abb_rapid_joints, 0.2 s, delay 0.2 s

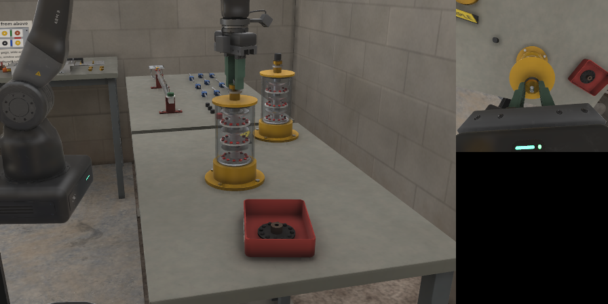R joints -8 29 75 0 76 155, 568 7 252, 0 0 -100, 55 -84 0, 27. Torso joints 453. Base. Camera 527 -1110 475, 2 94 -34, 100 -2 0
MoveAbsJ [-8.2,29.3,75.0,0.0,75.8,154.9], vmax, fine, tool0;
g_MoveTo 26.9;
Set_torso [452.8];
Set_base [0.0,0.0,0.0];

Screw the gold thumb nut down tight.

MoveAbsJ [-8.2,29.3,74.9,-0.1,75.9,158.6], vmax, fine, tool0;
g_MoveTo 39.9;
Set_base [-0.1,-0.1,0.0];
